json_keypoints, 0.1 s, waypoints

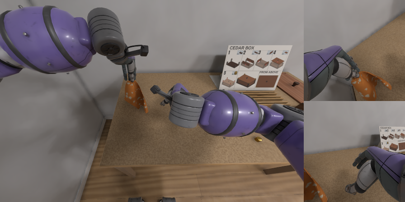R 471 -69 192, 42 32 -85, 78 -61 15, 58, tips 15 10 124, 21 83 125, 4 83 125, -12 83 122. L 525 86 256, 0 0 -100, -100 -2 0, 0, tips 16 -43 125, 23 -55 126, 5 -48 126, -13 -47 122. Base. Head 0 49. Camera 160 0 523, 66 0 -75, 0 -100 0
{"right": {"points": [420.9, -106.9, 293.9, 441.0, -44.8, 186.0, 501.4, -92.4, 197.9], "thumb": [14.9, 10.2, 124.2], "index": [20.8, 82.7, 125.2], "middle": [3.7, 83.2, 125.2], "ring": [-12.2, 83.4, 121.6]}, "left": {"points": [524.8, 86.1, 375.8, 515.1, 86.1, 255.7, 535.1, 86.4, 255.8], "thumb": [16.1, -43.4, 125.3], "index": [23.0, -55.0, 125.6], "middle": [4.8, -47.7, 125.6], "ring": [-12.6, -46.8, 121.8]}, "base": [0.0, 0.0, 0.000], "head": [0.000, 0.851]}

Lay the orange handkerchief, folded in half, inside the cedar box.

{"right": {"points": [400.4, -98.9, 277.2, 434.6, -31.4, 176.5, 487.7, -85.7, 187.4], "thumb": [15.0, 10.3, 124.2], "index": [21.1, 83.0, 125.9], "ring": [-12.3, 83.1, 121.8]}, "left": {"points": [524.1, 85.9, 375.3, 514.4, 85.9, 255.3, 534.4, 86.2, 255.4], "thumb": [18.8, -77.3, 108.7], "index": [19.7, -38.5, 118.1], "middle": [4.9, -38.3, 120.0], "ring": [-12.6, -47.5, 121.7]}, "base": [-0.1, 0.0, 0.000], "head": [0.002, 0.851]}
